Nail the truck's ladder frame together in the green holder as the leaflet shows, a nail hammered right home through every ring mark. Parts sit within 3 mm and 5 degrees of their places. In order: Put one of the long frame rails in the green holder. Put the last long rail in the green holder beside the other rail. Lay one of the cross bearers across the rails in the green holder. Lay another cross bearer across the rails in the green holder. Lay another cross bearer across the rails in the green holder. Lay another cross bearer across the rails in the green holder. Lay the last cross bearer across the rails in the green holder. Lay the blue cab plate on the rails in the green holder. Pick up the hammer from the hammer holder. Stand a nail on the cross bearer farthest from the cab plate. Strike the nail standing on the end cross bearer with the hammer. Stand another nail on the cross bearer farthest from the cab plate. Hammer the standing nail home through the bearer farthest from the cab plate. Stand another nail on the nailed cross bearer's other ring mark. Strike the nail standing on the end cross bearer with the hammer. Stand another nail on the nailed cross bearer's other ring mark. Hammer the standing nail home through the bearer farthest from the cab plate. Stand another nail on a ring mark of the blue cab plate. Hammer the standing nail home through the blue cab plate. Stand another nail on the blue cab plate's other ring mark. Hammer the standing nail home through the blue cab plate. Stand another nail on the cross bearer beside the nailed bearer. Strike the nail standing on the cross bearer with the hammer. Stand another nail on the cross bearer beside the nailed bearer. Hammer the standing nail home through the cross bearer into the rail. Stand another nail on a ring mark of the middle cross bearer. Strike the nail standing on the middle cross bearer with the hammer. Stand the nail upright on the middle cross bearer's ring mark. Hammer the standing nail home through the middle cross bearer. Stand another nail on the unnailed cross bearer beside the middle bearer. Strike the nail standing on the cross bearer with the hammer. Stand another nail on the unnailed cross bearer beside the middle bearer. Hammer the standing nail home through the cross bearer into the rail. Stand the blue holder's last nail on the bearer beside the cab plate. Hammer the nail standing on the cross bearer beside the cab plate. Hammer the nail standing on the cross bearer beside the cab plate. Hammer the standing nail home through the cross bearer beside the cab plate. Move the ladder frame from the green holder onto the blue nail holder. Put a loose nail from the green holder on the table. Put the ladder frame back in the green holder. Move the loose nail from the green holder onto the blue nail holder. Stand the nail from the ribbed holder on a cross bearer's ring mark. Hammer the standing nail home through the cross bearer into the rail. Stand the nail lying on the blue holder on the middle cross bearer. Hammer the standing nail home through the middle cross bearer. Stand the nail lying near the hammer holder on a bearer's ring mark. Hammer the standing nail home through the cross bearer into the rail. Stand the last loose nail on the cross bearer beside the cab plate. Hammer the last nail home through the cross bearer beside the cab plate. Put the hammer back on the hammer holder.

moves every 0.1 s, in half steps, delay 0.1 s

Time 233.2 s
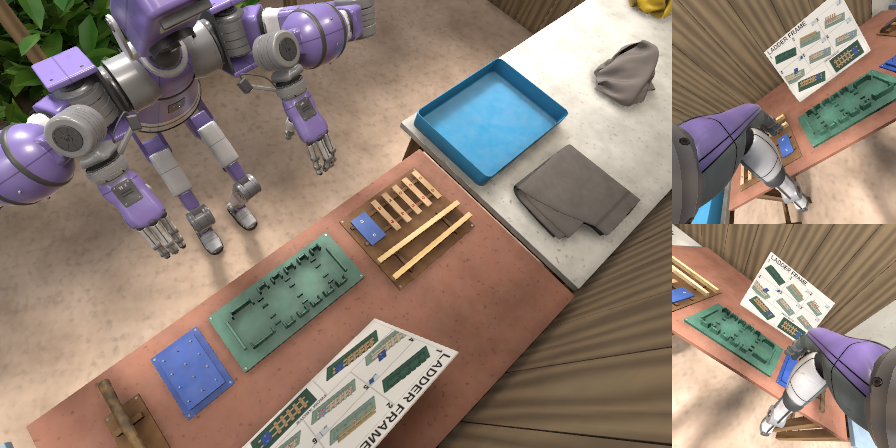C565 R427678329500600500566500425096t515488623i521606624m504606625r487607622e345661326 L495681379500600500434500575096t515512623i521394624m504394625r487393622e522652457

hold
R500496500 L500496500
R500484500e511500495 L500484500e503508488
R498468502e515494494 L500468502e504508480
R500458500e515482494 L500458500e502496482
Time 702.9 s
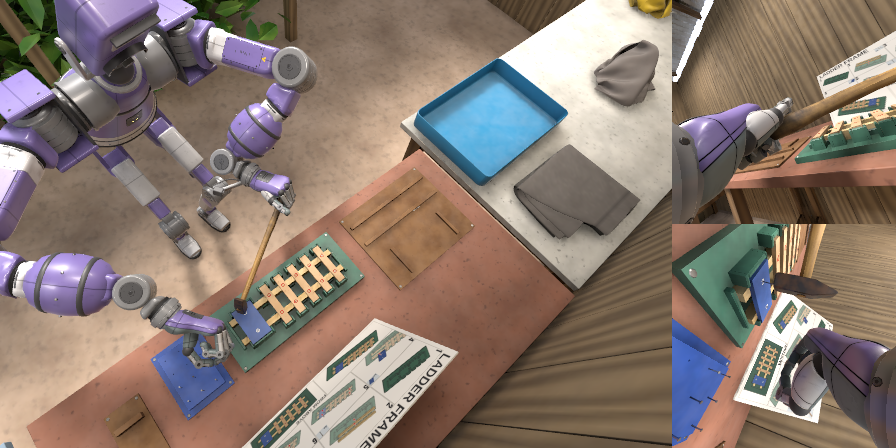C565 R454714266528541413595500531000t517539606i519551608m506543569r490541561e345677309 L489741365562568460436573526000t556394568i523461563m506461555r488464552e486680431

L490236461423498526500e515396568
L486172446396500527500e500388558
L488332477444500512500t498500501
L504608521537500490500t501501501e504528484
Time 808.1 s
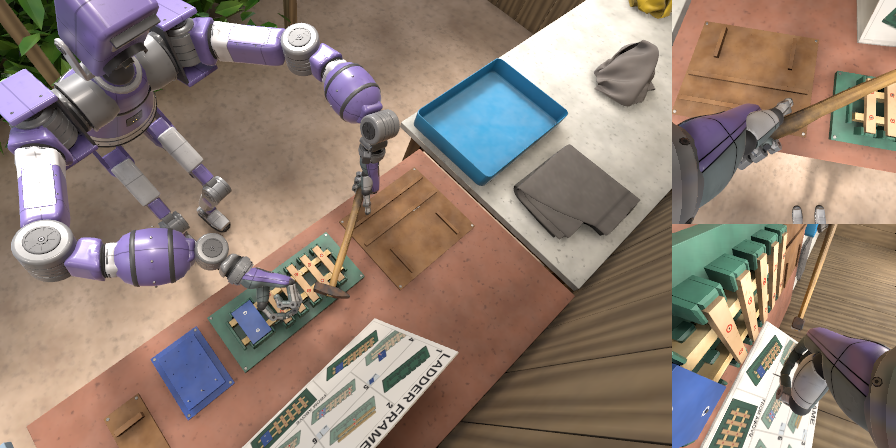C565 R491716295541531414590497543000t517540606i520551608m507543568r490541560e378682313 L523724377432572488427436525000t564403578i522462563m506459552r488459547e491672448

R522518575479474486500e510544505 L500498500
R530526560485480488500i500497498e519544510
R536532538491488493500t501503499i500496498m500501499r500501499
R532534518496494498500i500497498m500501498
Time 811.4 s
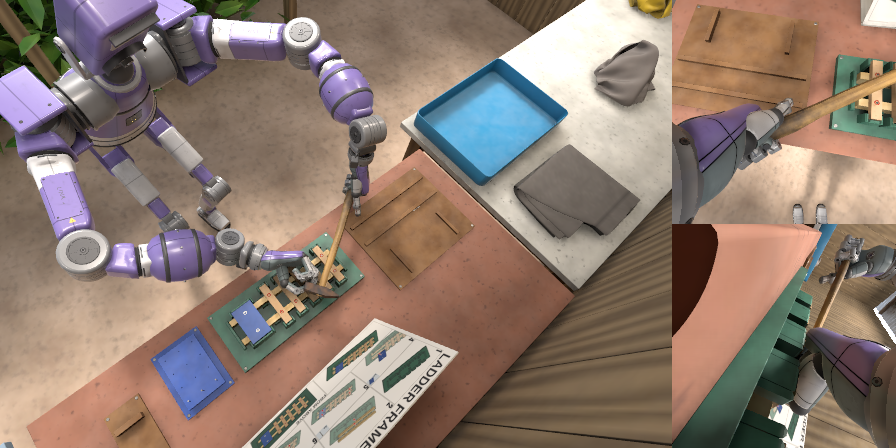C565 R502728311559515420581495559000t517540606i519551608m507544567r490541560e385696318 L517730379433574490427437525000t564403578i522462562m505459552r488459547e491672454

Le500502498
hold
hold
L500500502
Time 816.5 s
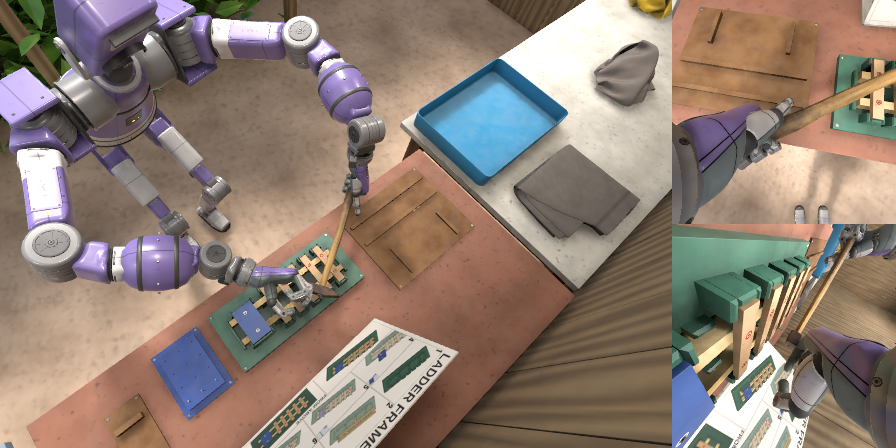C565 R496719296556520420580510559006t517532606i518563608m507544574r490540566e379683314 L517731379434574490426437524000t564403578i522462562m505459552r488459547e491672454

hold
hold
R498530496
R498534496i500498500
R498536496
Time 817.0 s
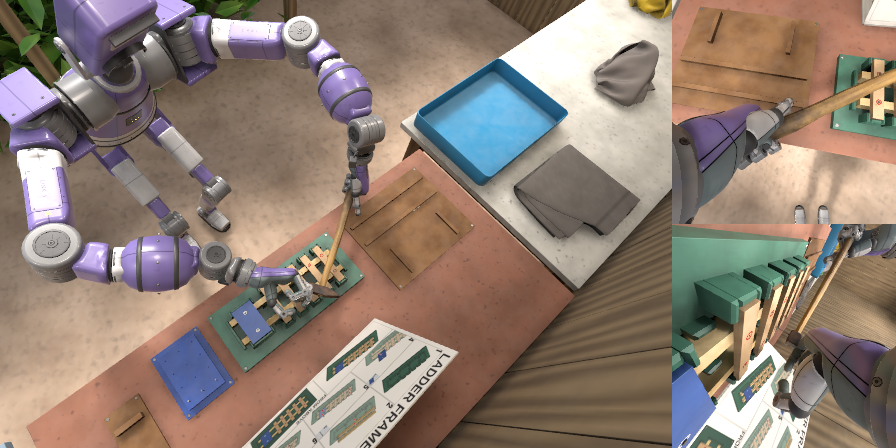C565 R496719296556521420580509559006t517532606i518563608m507544574r490540566e379684314 L517730379434574490426437524000t564403578i522462562m505459552r488459547e491672454

R496538496
R496540496
R496540496i501498499
hold
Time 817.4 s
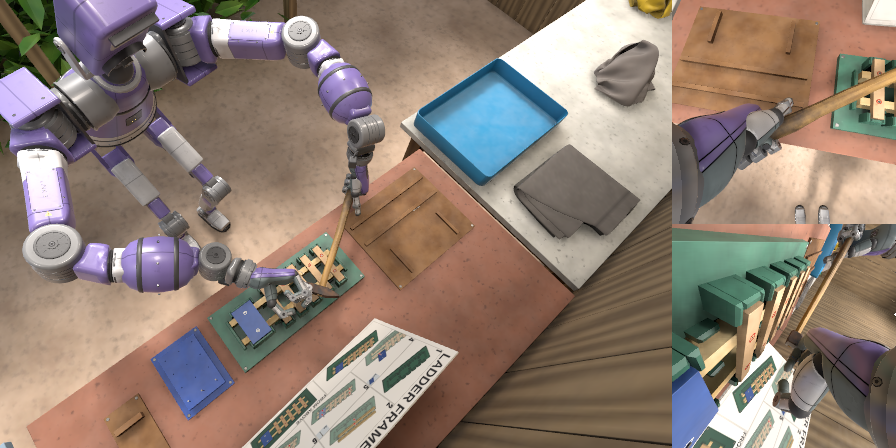C565 R496720296556521420580508559006t517532606i518563608m507544574r490540566e379685314 L517731379434574490426437524000t564403578i522462562m505459552r488459547e491672454

R499540494
R499540494
R499542494
hold
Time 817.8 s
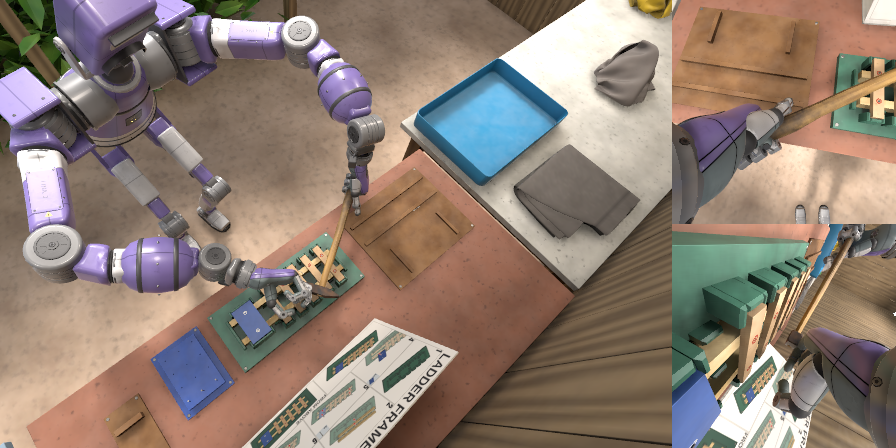C565 R496720296557522420580507559006t517532606i518563608m507544574r490540566e379685314 L517730379434574490426437524000t564403578i522462562m506459552r488459547e491672454

R499544494i501498499
R499546494
R499546494
R499550494
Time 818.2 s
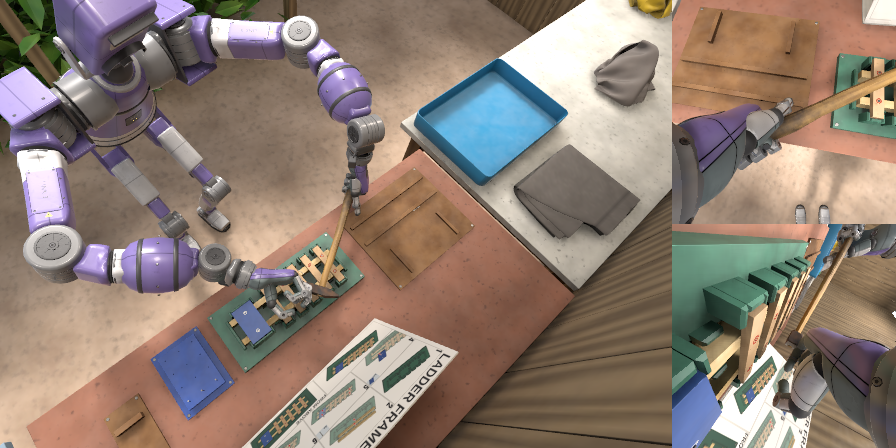C565 R496720296557522421580506559006t517532606i518563607m507544574r490540566e379686314 L517730379434574490426437524000t564403578i522462562m506459552r488459547e491672454

R499552494i501498500
R497554494
R497556494
R499556494i501497500
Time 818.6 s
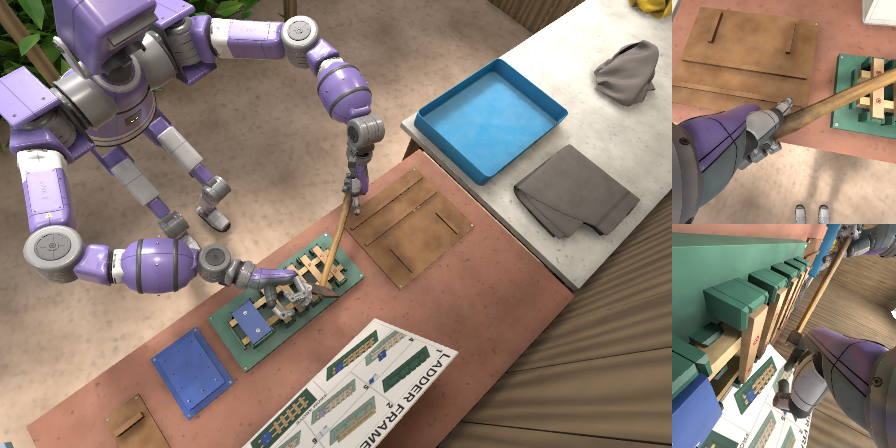C565 R496721296557522421580505559006t517532606i518563607m507544574r490540566e379686314 L516730379434574490426437524000t564403578i522462562m506459552r488459547e491672453

R499556494
Ri501497500
Ri501497500
hold
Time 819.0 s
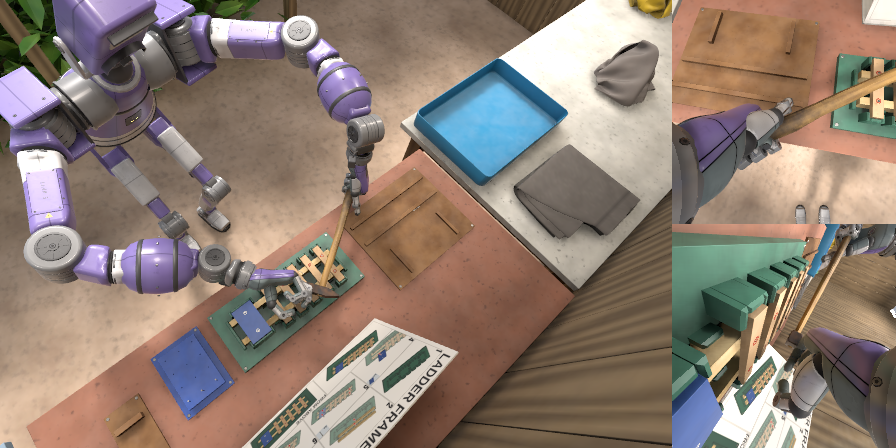C565 R496721296557522421580505559006t517532606i517563608m507544574r490540566e379687314 L516730379434574490426437524000t564403578i522462562m506459552r488459547e491671453

hold
hold
Ri501496499
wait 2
R513448506i501496499e515428506
R528340517e528340523 Le501502506
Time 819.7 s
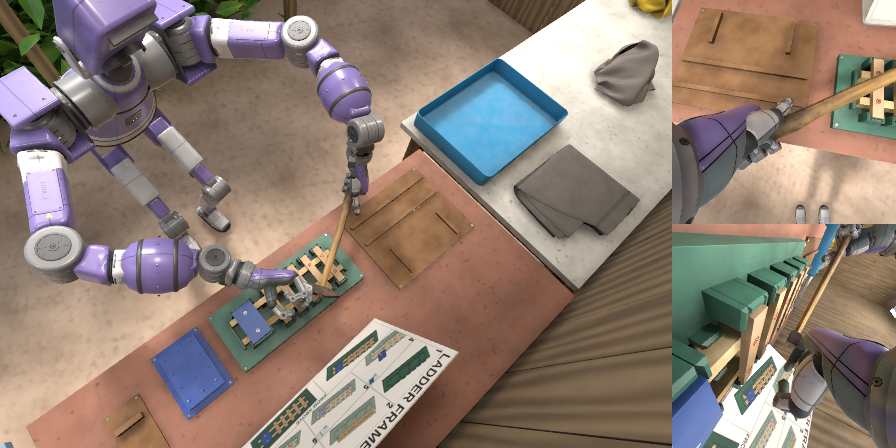C565 R496720296557523421580505559006t517532606i518563608m507544574r490540566e380682314 L517730379434575490426437524000t564403578i522462562m506459552r488459547e491672454

R530306519i500499500e522334535
R508396515i500502500
R494484495500504502500t500504500i500495500
R488526481506512501500i500495500
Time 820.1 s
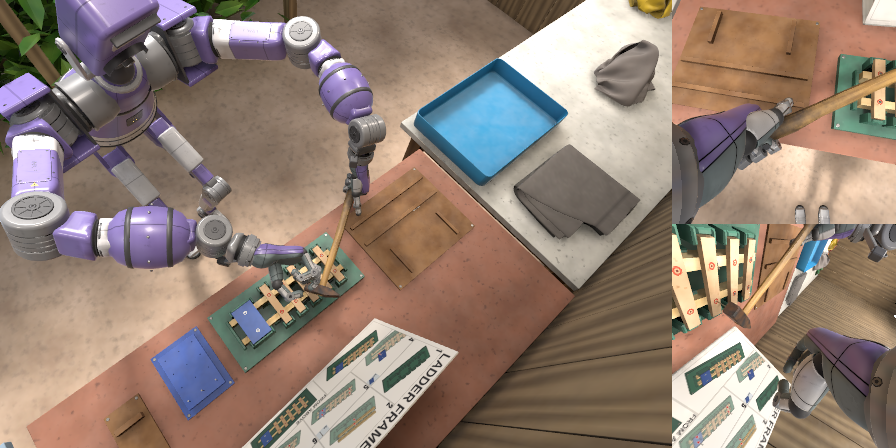C565 R500692299556520419580512558005t517532606i518561608m507544574r490540566e382660318 L517731379434574490426437524000t564403578i522462562m505459552r488459547e491672454

R477544471514520500500t500504500
R468556462518524498500t500503500i501495500
R463562456522528498500i501495500
R463564456522528500500t500502500 L500500498500500500500
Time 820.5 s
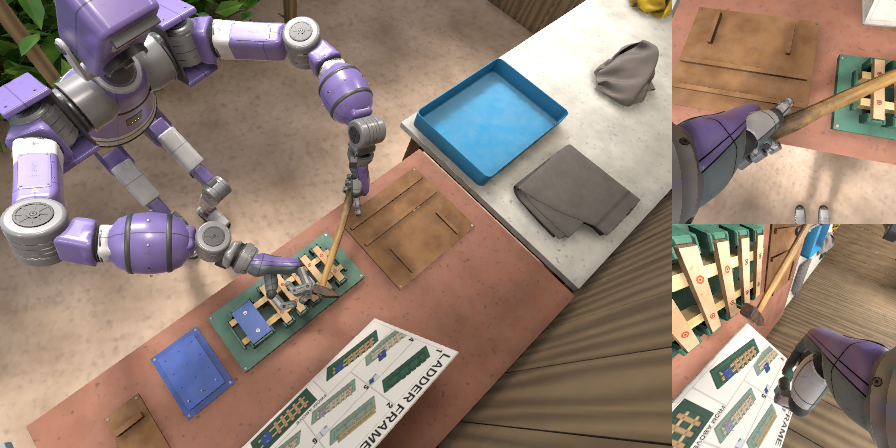C565 R494703292543530415588506547000t518536606i519554608m507544574r490540566e380667316 L517731379434574490426437524000t564403578i522462562m505459552r488459547e491672454

R468552462518524500500t500503500i500498500 L500500500
R475540471514520500500t500504500e494516495
R486524484508512499500t500504500e498502500
Rt500504500
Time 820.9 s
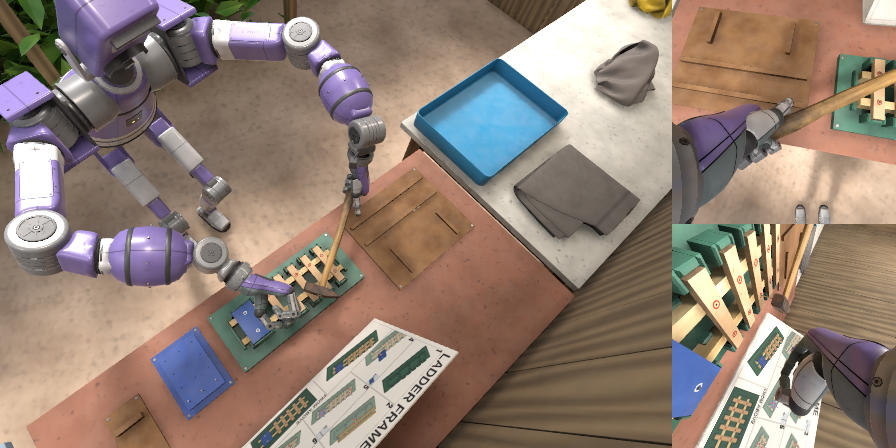C565 R488714284529541413595501532000t517539607i519552608m507544574r490540566e379671315 L517731379433574490426437524000t564403578i522462562m505459552r488459547e491672454

Rt500502498i500497498m500500499r500500499
Ri501496498m500500497r500500497
hold
R500500500m500500497r500500497
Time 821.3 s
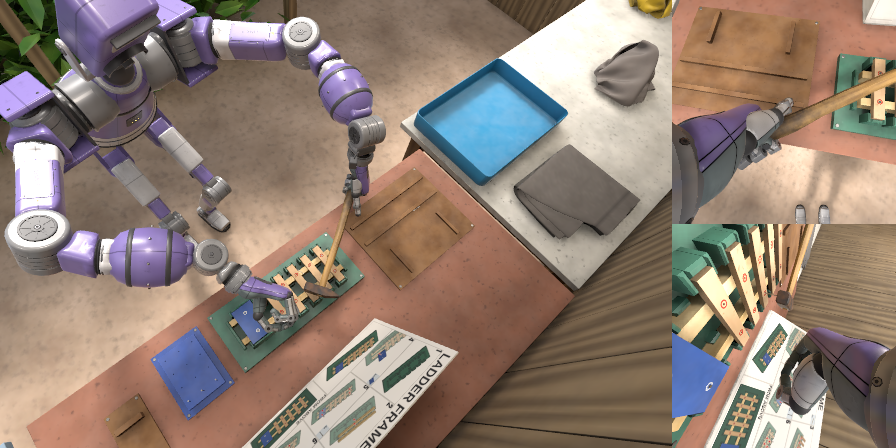C565 R487714284528541413595500531000t517540606i519551608m507544572r490540564e380671315 L517731379433574491426437524000t564403578i522462562m505459552r488459547e491672454

Rt501502499m500500497r500501498 L500496500
Rr500501498 L500480500
L500462500
Rm500500499 L500448498
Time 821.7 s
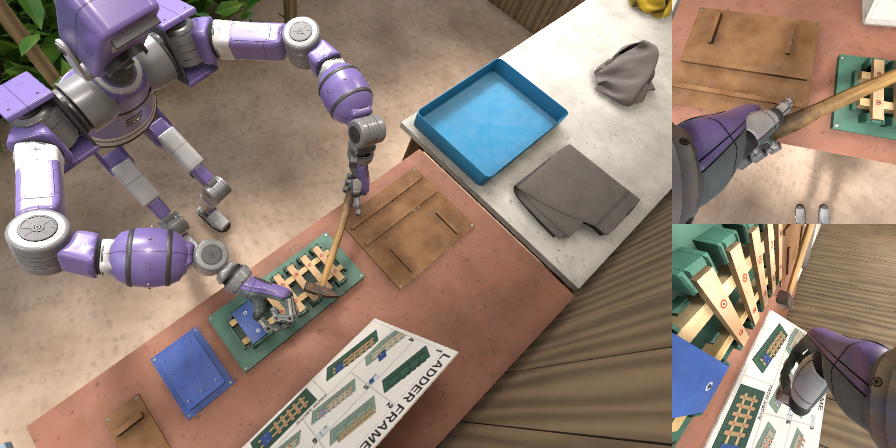C565 R487714284528541413595500531000t518539606i520551608m507544569r490541561e380671315 L517728379434574491426437524000t564403578i522462563m505459552r488459547e491670454

L500444498496500498500
R500500500 L502450498491498491500
Rt500502499i500498499 L504462498484496482500
L500468500481492470500
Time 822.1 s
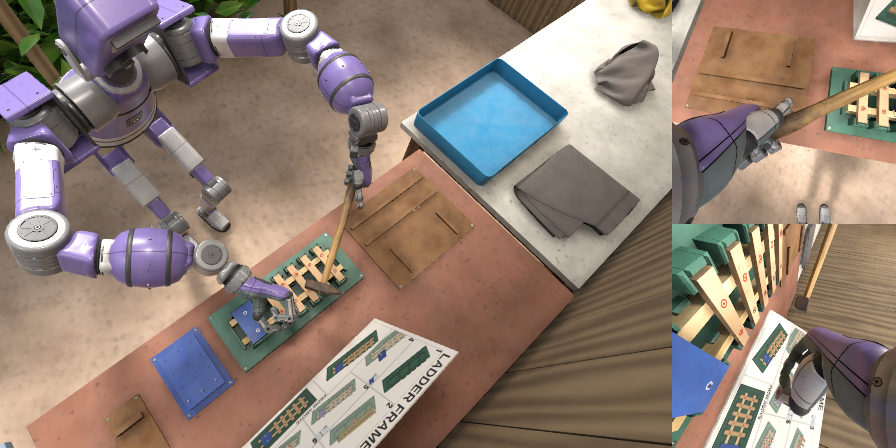C565 R487714284528541413595500531000t518539606i520551608m507544568r490541561e380671315 L517718379438578489423441524000t564403578i522462563m506459552r488459547e490666457

Ri500499499 L492470503482490458500
L485472504481490452500e489466567
L483474504481490452500e490478553
L483474504481490452500e495502544
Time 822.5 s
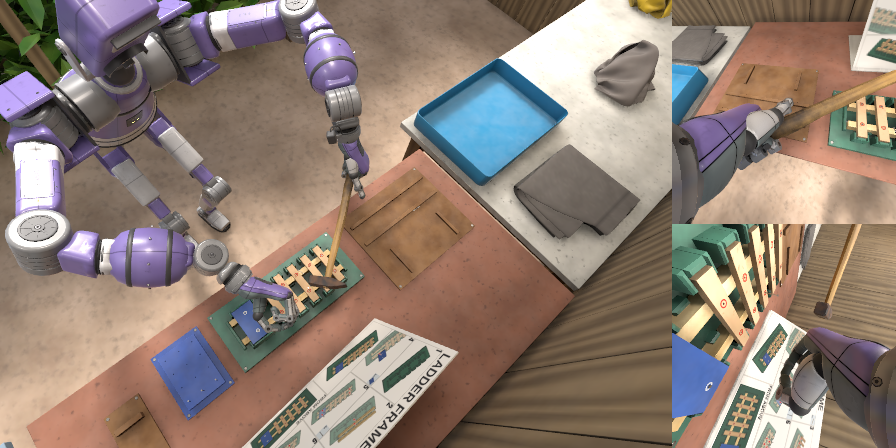C565 R487714284528541413595500531000t517539606i519551608m507544568r490541561e380671315 L517712379467591477407472523000t564403578i522462563m506459552r488459547e488660470

L486476502483488452500e500520532
L486476502483488452500e500516522
L486476502481488450500e499510510
L486476502481488450500e500506502
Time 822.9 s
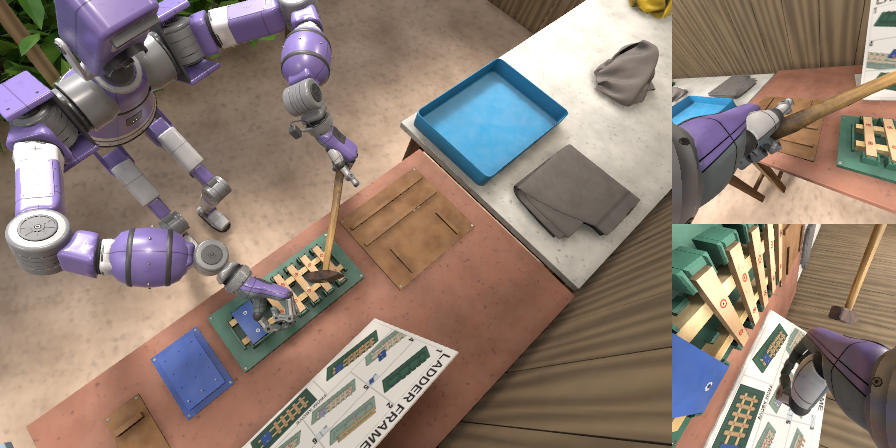C565 R487714284528541413595500531000t517539606i519551608m507544568r490541561e380671315 L515708379504594467402509516000t564403579i522462563m505459552r488459547e488662475

L488476503483488452500e503508492
L488478503483488450500e504508480
L488480501483490450500
L486482500485490454500
